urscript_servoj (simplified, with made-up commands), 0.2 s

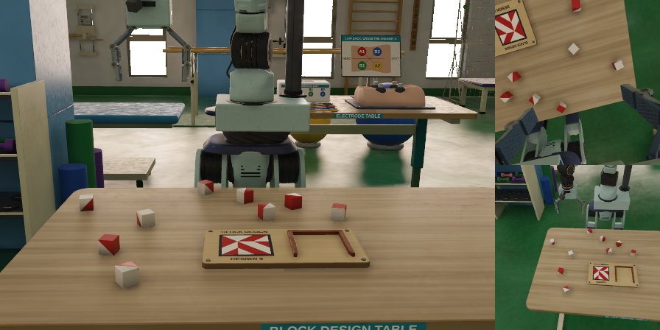R joints 14 8 -25 109 4 63 -40, 359 -244 315, 0 0 -100, 0 -100 0, 138. Torso joints 376. Base. Camera 1600 -66 446, -97 3 -26, 3 100 1
servoj([0.2427, 0.1446, -0.4319, 1.9068, 0.0664, 1.1031, -0.7015])
rq_move(0)
set_torso([0.376])
set_base([0.000, 0.000, 0.0000])

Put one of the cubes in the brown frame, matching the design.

servoj([0.3109, 0.1741, -0.4446, 1.9483, 0.1462, 1.0082, -0.8431])
rq_move(74)
